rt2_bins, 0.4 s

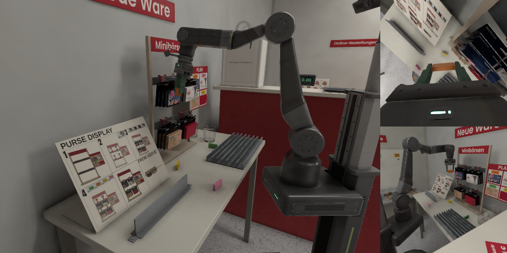R 569 -210 396, 22 7 -97, 37 -93 1, 55. Base. Camera 534 813 524, -2 -96 -29, -100 2 1

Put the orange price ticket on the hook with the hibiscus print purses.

0 133 115 171 128 127 68 149 128 128 128
